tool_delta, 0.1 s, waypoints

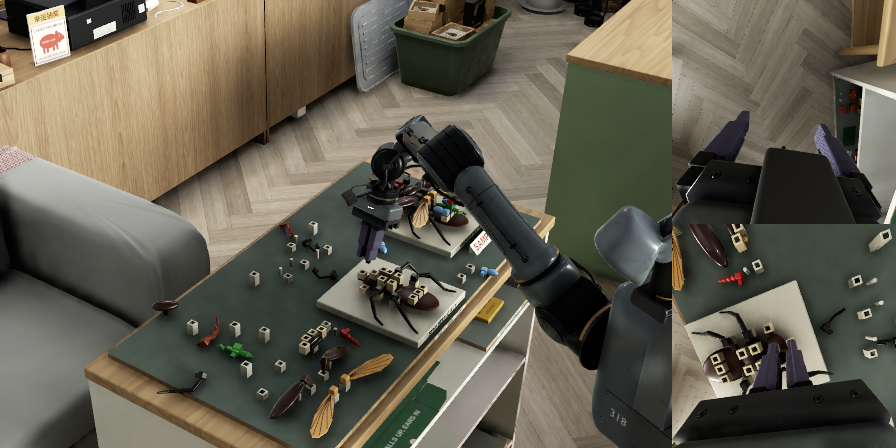R 89 1153 1703, -19 96 -21, -73 0 69, 13. L 196 1403 930, 0 100 0, -55 0 84, 94. Base. Camera 2110, 1 54 84, 100 -2 0

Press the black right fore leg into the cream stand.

R476493489504499486487 L500500500500500500500 B501500500
